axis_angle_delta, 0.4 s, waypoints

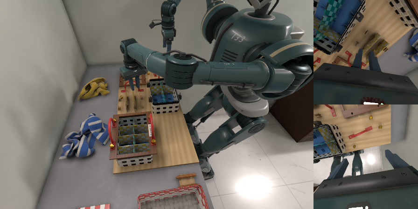R 297 -292 206, 0 0 -100, 0 -100 0, 110. L 499 -67 129, -1 0 -100, 89 45 -1, 20. Base. Camera 474 541 614, -10 -69 -72, -99 14 0

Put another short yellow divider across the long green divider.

right position: 0.0 0.0 0.0
left position: 5.4 2.0 -2.9; rotation: -0.01 0.00 -1.00 26.1
